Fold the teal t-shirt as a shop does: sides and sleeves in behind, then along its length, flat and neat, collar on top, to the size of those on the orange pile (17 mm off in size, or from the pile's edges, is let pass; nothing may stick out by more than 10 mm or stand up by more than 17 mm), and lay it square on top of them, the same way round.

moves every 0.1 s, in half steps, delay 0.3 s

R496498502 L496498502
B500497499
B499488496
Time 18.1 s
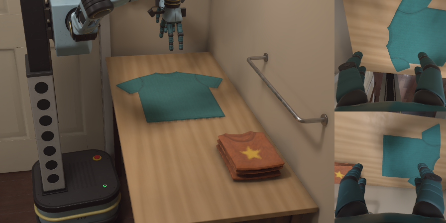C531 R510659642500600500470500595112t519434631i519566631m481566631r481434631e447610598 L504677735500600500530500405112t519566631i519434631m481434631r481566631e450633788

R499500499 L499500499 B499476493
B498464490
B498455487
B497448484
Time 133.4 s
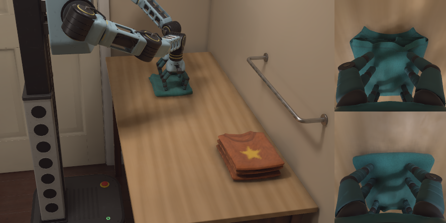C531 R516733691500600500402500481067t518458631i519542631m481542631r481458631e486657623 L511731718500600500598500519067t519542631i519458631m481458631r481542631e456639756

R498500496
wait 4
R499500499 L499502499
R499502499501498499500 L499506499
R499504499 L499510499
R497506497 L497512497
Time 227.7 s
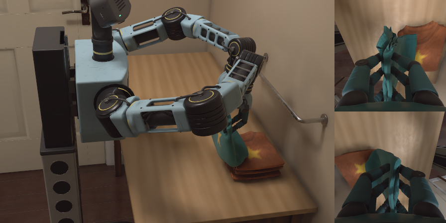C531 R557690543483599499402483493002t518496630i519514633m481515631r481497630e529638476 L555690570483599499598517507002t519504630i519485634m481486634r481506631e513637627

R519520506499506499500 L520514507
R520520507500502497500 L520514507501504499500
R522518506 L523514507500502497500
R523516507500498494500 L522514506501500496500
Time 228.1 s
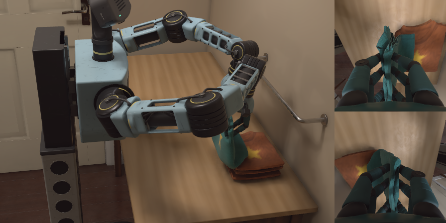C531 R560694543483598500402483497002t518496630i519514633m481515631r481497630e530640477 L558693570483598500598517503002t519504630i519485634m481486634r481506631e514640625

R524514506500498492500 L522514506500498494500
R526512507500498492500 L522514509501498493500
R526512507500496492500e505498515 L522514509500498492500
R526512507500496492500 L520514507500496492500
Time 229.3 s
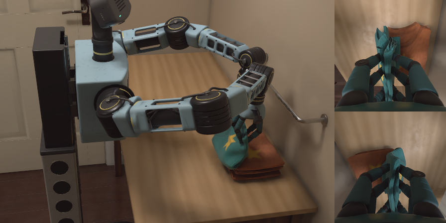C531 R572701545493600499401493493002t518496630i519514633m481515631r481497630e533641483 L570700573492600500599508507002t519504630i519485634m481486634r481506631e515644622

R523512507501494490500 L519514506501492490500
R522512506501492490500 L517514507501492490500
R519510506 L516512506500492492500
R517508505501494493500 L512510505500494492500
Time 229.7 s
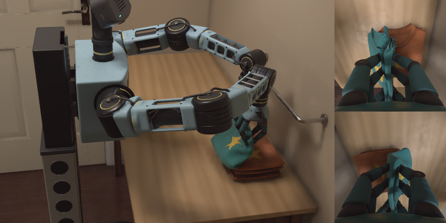C531 R577704546497600500401497489002t519496630i519514633m481515631r481497630e534642484 L573703573497600500599503510002t519504630i519485634m481486634r481506631e515645622

R514506505501496493500 L509508505501494493500
R510504504501496493500 L507508504501496493500
R506504502 L504506504
R504502501
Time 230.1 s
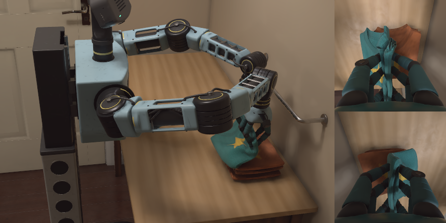C531 R581706547502600500401502485002t519496630i519514633m481515631r481497630e534643485 L577705574501600500599499515002t519504630i519485634m481486634r481506631e515646622

hold
hold
hold
hold
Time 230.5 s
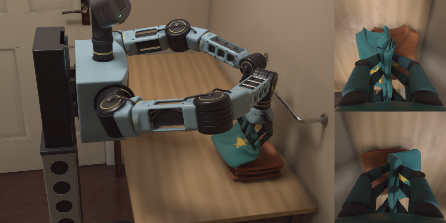C531 R582706547503600501401503484002t519496630i519514633m481515631r481497630e535643486 L577706574503600501599497515002t519504630i519485634m481486634r481506631e516646622

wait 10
L499498501501498499500
R500500503500498497500 L502500504500498497500
R504500504501498496500 L504502504500498494500
R507502504501498493500 L507504504501498493500
R510502504502498491500 L509504505502498491500
R510504504501498490500 L509504505502498491500
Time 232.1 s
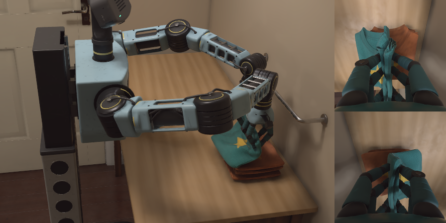C531 R582706547504600501401504484002t519496630i519514633m481515631r481497630e535644486 L578706575504600501599496516002t519504630i519485634m481486634r481506631e516646622

R511504502501498490500 L510504504501498490500
R510504504501498490500 L510506504501498490500
R510506504502498491500 L509506505501498490500
R510506504502498491500 L509506505501498490500
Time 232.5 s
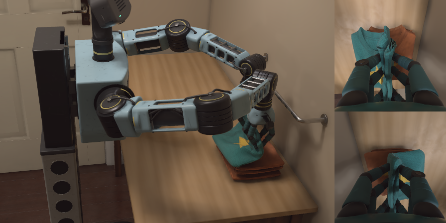C531 R585707548509600502402509483002t519496630i519514633m481515631r481497630e535644485 L580707575508600502598491517002t519504630i519485634m481486634r481506631e516646622

R510506504502498491500 L509506505501498490500
R510506504501498490500 L510506504501498490500
R510506504501498490500 L510508504501498490500
R510506504501500490500 L509508505502498491500
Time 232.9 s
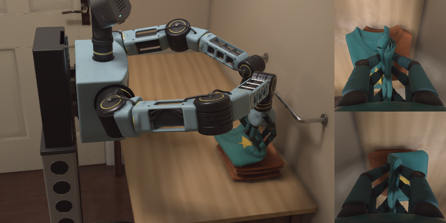C531 R587708548513599503403513482002t519496630i519514633m481515631r481497630e535644485 L582708575513599502597486518002t519504630i519485634m481486634r481506631e516646623

R510506504502500491500 L507508504502500491500e498496496
R510506504502500491500 L507508504502500491500
R509508502502498491500 L507508504501500490500
R509508502502498491500 L507510504501498490500
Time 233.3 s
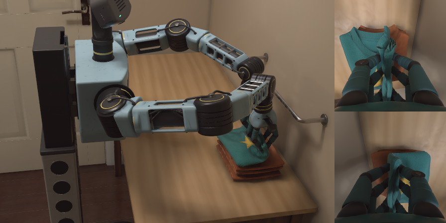C531 R589710549518598503403518481002t519496631i519514633m481515631r481497630e535645485 L584709576518598503597482519002t519504631i519485634m481486634r481506631e516646623

R509508502501498490500 L507510504501498490500
R509508502501500490500 L507510504502498491500
R507510504502500491500 L507510504502500491500
R507510504502500491500 L506510502502500491500
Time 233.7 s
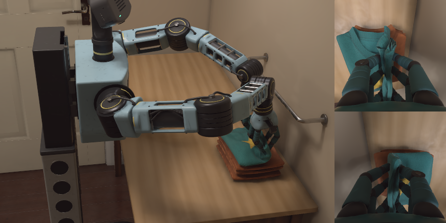C531 R591711549522598505404522481002t519496631i519514633m481514631r481497630e535645485 L586711576522597504596478519002t519504631i519485634m481486634r481506631e515645623

R506510502501500493500 L506512502501500493500
R506510502501500493500 L506512502501500493500
R506510502501500493500 L507512504501500493500
R506512502501500493500 L506512505501500493500
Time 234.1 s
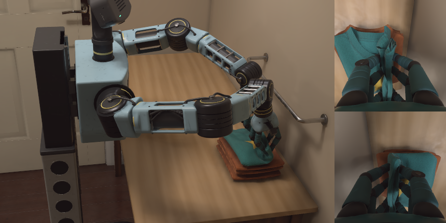C531 R592713549526596505405526481002t519496631i519514633m481514631r481497630e535646484 L587712576526596505595474519002t519504631i519486634m481486634r481506631e515645623

R506512502501500493500 L504512504501500493500
R506512502501500493500 L504512504501500493500
R506510502 L503510503
R504510501501500496500 L503510503501500496500
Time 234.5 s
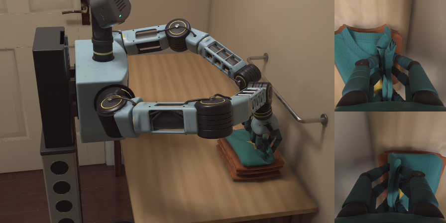C531 R594714550529596506406530481002t519495631i519514633m481514631r481497630e535647484 L589715577529596506594470519002t519504631i519486634m481486634r481507631e516646623

hold
L500504503
hold
hold
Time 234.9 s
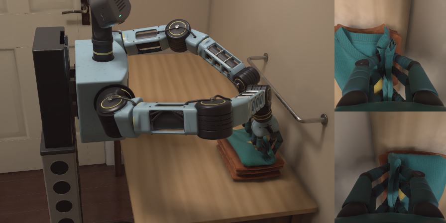C531 R595716550531595506407532482002t519495631i519513633m481514630r481497630e535648485 L589716577531595506593468518002t519504631i519486634m481486634r481507631e516647623

hold
hold
R499500501
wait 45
Rt500506495r500510493
Rt500487500r500494499
Rt500477505r500487504
Rt500473504r500485503
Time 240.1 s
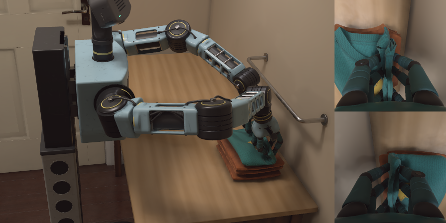C531 R595717550532595506407532482002t519495631i519513633m481514630r481496631e535648485 L590717577532595506593468518002t519504631i519486634m481486634r481507631e516647623

Rt500473501r500485502
Rt500478497r500485501
Rt500482496r500485500
Rr500486499
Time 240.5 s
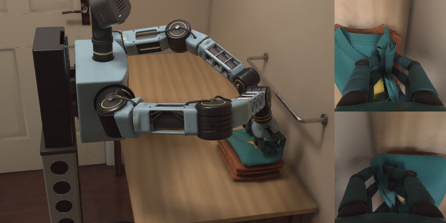C531 R595717550532595507407533481003t519459635i519479614m481489617r481471635e535648485 L590717577532595506593468519002t519504631i519486634m481486634r481507631e516647623

Rr500488498
Rr500489497
Rr500490497
Rr500490497
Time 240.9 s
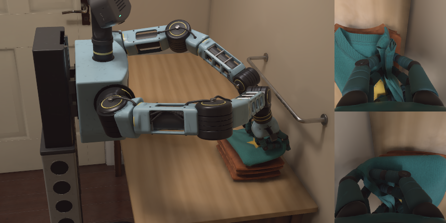C531 R595717550532595506407533481013t519442631i519472605m481482610r481454635e535648485 L590717577532595506593468519002t519504631i519486634m481486634r481507631e516647623

hold
hold
hold
hold
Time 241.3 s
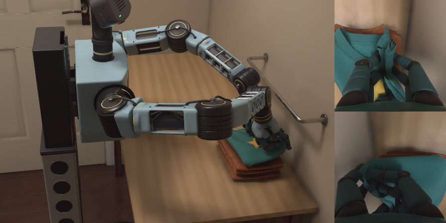C531 R595717550532595506407533482013t519442631i519471604m481481610r481443632e535648485 L590717577532595506593468519002t519504631i519486634m481486634r481507631e516647623

Lt500504498r500497496
Lt500515502r500508500
Lt500526506r500515504
Lt500527503r500515502
Lt500524499r500515500
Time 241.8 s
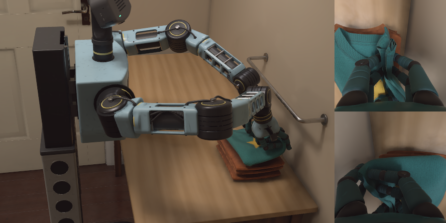C531 R595717550532595506407533482013t519442631i519471604m481481609r481442631e535648485 L590717577532595506593468519003t519517632i519497630m481497630r481518633e516647623

Lt500519497r500514499
Lt500515495r500514498
Lr500513498
Lt500505498r500511497
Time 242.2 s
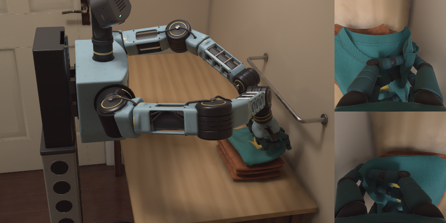C531 R595717550532595507407533482013t519442631i519471604m481480609r481442631e535648484 L590717577532595506593467518006t519547635i519524609m481522612r481541635e516647623

Lr500508498
hold
Lr500502499
hold
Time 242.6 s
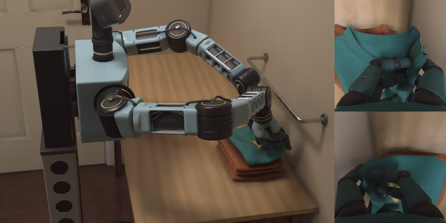C531 R595717550532595507407533482013t519442631i519471604m481480609r481442631e535648484 L590717577532595506593467518014t519559631i519528605m481528605r481557632e516647623

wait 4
R497494500500500497500 L499494501500500497500
R499490501 L499490501
R499486501501500496500 L499486501501500496500
R499484501 L499484501
R500484500501500496500 L499484501501500496500
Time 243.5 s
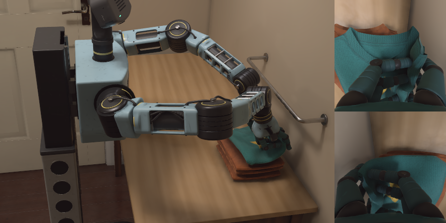C531 R595717550532594507407533482013t519442631i519471604m481480609r481442631e535647484 L590717577532594506593467518014t519559631i519528604m481528605r481559631e516647623

R500482500 L499484501
R500482500500500497500 L499484501500500497500
R499482501500500497500 L499484501500500497500
R499482501 L499482501
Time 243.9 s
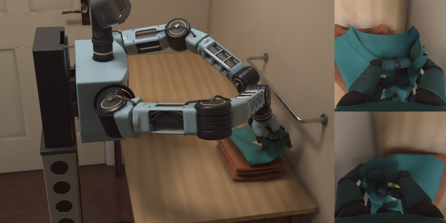C531 R595714550534594507408535482013t519442631i519471604m481480609r481442631e535647483 L590714577534594507592465518014t519559631i519528604m481528604r481559631e515645623

R497482503e499488504 L499482501
R497482503 L499482501
R496484502 L497482500
R497486500 L496486502
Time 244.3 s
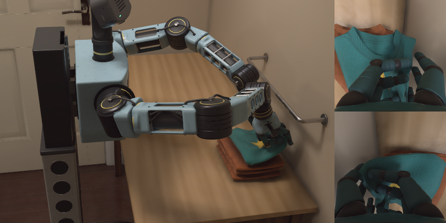C531 R596712550535593507409536482013t519442631i519471604m481480609r481442631e534646483 L590712577535593507591464518014t519559631i519528604m481528604r481559631e515644624

hold
hold
hold
hold
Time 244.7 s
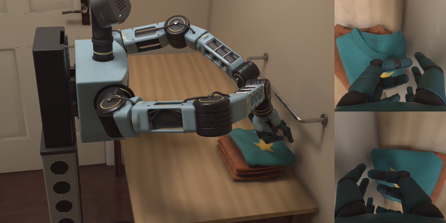C531 R596709550535593507409536482013t519442631i519471604m481480609r481442631e534644483 L590709577535593507591464518014t519559631i519528604m481528604r481559631e515643624

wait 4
Rt500511500i500511510m500513510r500516500 Lt500489500i500489510m500489510r500483500
R496496502499500501500t500517500i500548526m500555522r500517500 L496496502499500501500t500482500i500452526m500452526r500482500
R494494500500500503500i500563526m500553521 L494494500500500503500i500437526m500436526
R492490500499500504500i500554518m500544513 L492490500499500504500i500445518
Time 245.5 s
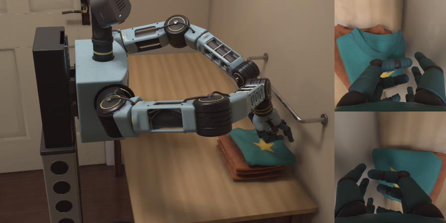C531 R596709550535593507409536482013t519443631i519472605m481482610r481444631e534644483 L590709577535593507591464518013t519557631i519527606m481527606r481556631e515643624

R492488500499500507500i500538505m500526503 L490488499499500507500i500463505m500463505
R490486499498500509500t500501500 L489486501498500509500r500499500
R489486501498500511500 L489486501496500510500i500491499
R489486501498500511500 L489488501498500511500
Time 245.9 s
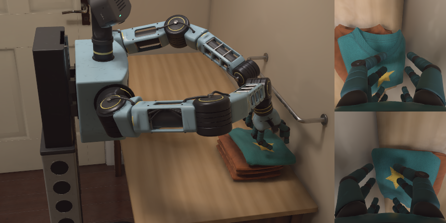C531 R595709550534594507408535482053t519458631i519527632m481531631r481458631e534644483 L590709577534594507592465518053t519541631i519472632m481472632r481542631e515643624

R486488501498500511500 L487490499498500511500
R484492500498500511500 L484492500498502511500
R484494500497500513500 L483496498497500513500
R484496500497500513500 L483498498498500514500
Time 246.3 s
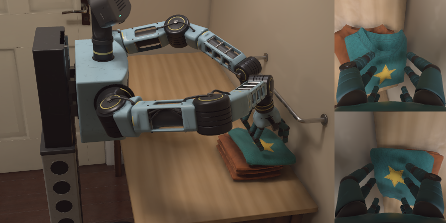C531 R593707550528596506406528481066t519458631i519540631m481541632r481458631e534643484 L588707577528596505594472519065t519541631i519459631m481460631r481541631e515643623

R483498498497500516500 L483498498497500516500
R483498498497500516500 L483498498498500514500
R483498498497500516500 L483498498498500514500
R483498498497500513500 L482498500498500514500
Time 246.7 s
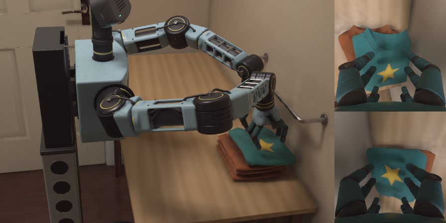C531 R591706549521598504404521481066t519458631i519541631m481541632r481458631e534643485 L586706576521598504596479519065t519541631i519459631m481460631r481541631e515644622

R483498498497500513500 L482498500497500513500
R483498498497500513500 L482498500497500513500
R484500500497500513500 L483498498497500513500
R486500498498500511500 L484498500498500511500
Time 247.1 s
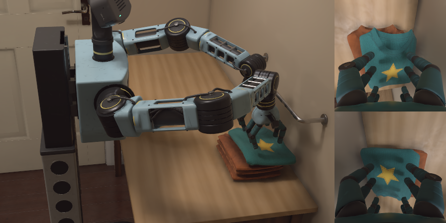C531 R589706549514599503403514481066t519458631i519541631m481541632r481458631e535643486 L584706576514599503597486519065t519541631i519459631m481460631r481541631e515645621

R489500498498500509500 L487500499498500509500
hold
R494498500
hold
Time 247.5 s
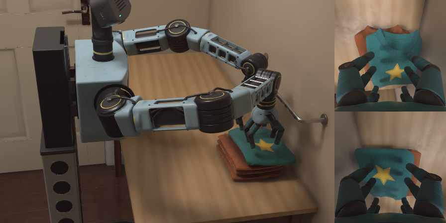C531 R587706548507600501402507480066t519458631i519541631m481541632r481458631e535644487 L581706575507600501598493519065t519541631i519459631m481460631r481541631e516646620

L496498502
hold
hold
Rt500506500i500495500m500495500r500506500
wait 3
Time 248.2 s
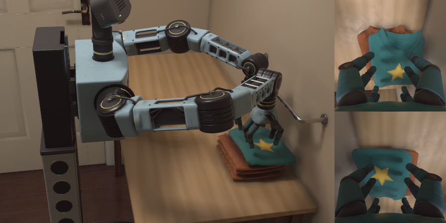C531 R586706548506600501402506480064t519460631i519540631m481540632r481459631e535644488 L581706575506600501598494519065t519541631i519459631m481460631r481541631e516646620

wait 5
Lt500495500i500505500m500505500r500494500
hold
Lr500495500
Lt500498500
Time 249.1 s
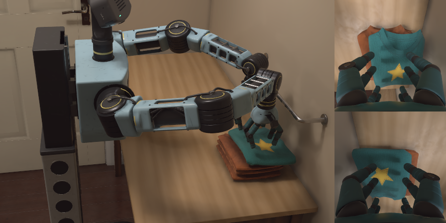C531 R586706548506600501402506480056t519464631i519536631m481536632r481464631e535644488 L581706575506600501598494519064t519540631i519460631m481460631r481540631e516646620

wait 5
L496500502
R496502502 L497502503
R496506502 L497506503
R496510502 L499510501
R499512501 L499514501
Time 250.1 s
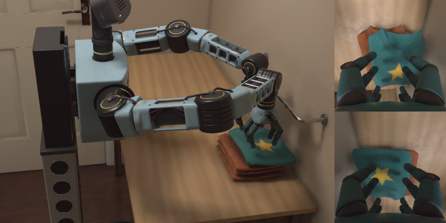C531 R586706548506600501402506480056t519464631i519536631m481536632r481464631e535644488 L581706575506600501598494519056t519536631i519464631m481464631r481536631e516646620

R499514501 L497514500
R499514501501500499500 L496514502
R497514500 L496514502501500499500
R497514500 L497514503
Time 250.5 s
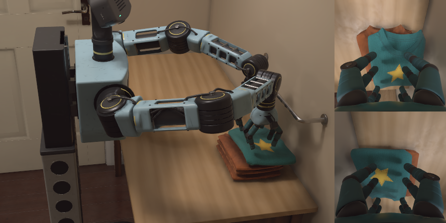C531 R586708548506600501402506481056t519464631i519536631m481536632r481464631e536645488 L581708575506600501598494519056t519536631i519464631m481464631r481536631e516647620

R497514500 L497514503
R499514501 L497514503
R497514503 L496516502
R497514503 L496516502
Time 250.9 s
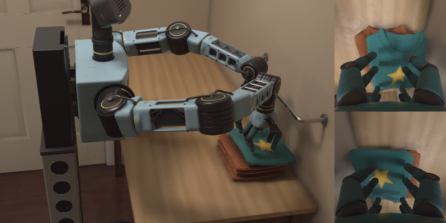C531 R586711548506600501402506481056t519464631i519536631m481536632r481464631e536646487 L581711575506600501598494519056t519536631i519464631m481464631r481536631e516648620

R496514502 L497516500
R497514500 L497514500
R497514500 L499514501
R499514501 L497514503
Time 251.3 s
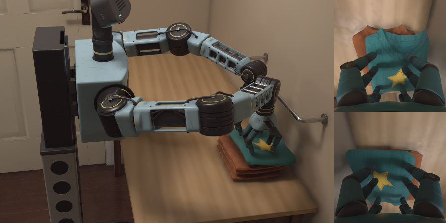C531 R586713548506600501402506481056t519464631i519536631m481536632r481464631e536647487 L581713575506600501598494519056t519536631i519464631m481464631r481536631e516649620

R499514501 L497514503
R499514501 L497514503
R496516502 L496514502
R496516502 L496514502
